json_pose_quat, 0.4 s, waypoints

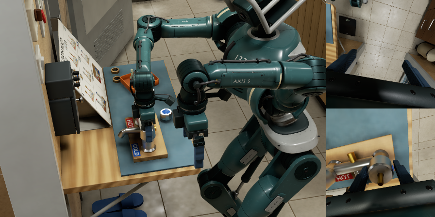R 425 15 98, 0 0 -100, 1 100 0, 60. L 371 467 395, 0 0 -100, 0 100 0, 110. Base. Camera 601 1456 1263, -13 -80 -59, -98 19 -4
{"right": {"position": [0.425, 0.015, 0.098], "rotation": [0.001, -0.003, -1.000, -0.001], "gripper": 0.060}, "left": {"position": [0.371, 0.467, 0.395], "rotation": [0.000, 0.000, 1.000, 0.000], "gripper": 0.110}, "base": [0.000, 0.000, 0.000]}

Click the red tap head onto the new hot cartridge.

{"right": {"position": [0.425, 0.015, 0.106], "rotation": [-0.004, -0.007, -1.000, -0.002], "gripper": 0.063}, "base": [0.000, -0.001, 0.000]}
